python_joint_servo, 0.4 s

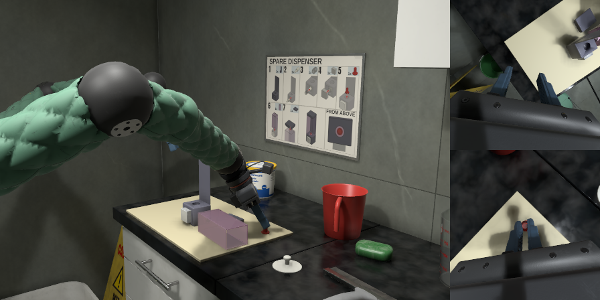R joints 121 15 -126 91 -91 59 -94, 912 15 38, 49 -9 -87, -18 -98 0, 11. L joints 138 65 -120 114 -75 76 22, 711 367 191, 32 -14 -94, -40 -92 0, 48. Torso joints 477. Base. Camera 569 -1074 465, 21 96 -20, 98 -21 0
right.servo_j([2.109, 0.262, -2.195, 1.590, -1.597, 1.037, -1.646])
right.gripper.move(0.011)
left.servo_j([2.404, 1.131, -2.100, 1.991, -1.315, 1.325, 0.388])
left.gripper.move(0.048)
torso.move(0.477)
base.move(0.000, 0.000, 0.000)

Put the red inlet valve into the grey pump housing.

right.servo_j([2.165, 0.311, -2.148, 1.661, -1.551, 1.067, -1.720])
right.gripper.move(0.008)
left.servo_j([2.404, 1.131, -2.100, 1.992, -1.315, 1.326, 0.388])
